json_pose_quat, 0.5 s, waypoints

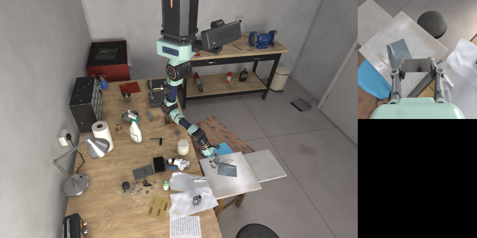R 343 -67 126, 65 -1 -76, 0 -100 1, 50. Base. Camera 567 -968 1334, -37 64 -68, 86 51 1
{"arm": {"position": [0.343, -0.067, 0.126], "rotation": [0.003, 0.938, 0.001, 0.345], "gripper": 0.050}, "base": [0.000, 0.000, 0.000]}

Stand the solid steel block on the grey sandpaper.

{"arm": {"position": [0.425, 0.010, 0.100], "rotation": [-0.036, 0.931, 0.101, 0.348], "gripper": 0.041}}
